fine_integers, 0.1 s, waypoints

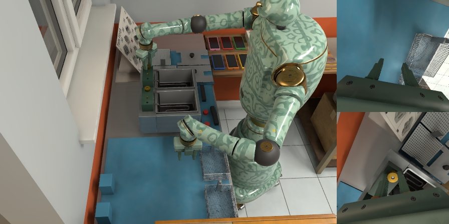R 627 -166 207, 0 -1 -100, -67 -74 1, 25. L 458 361 133, 0 0 -100, -100 -2 0, 50. Base. Camera 553 1066 1226, -2 -66 -75, -100 4 -1
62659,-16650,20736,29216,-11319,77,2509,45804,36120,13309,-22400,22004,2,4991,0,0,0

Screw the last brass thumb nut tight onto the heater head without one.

62754,-16751,20795,29163,-11385,68,3809,45770,36197,13338,-22282,22122,-5,4991,9,-29,3
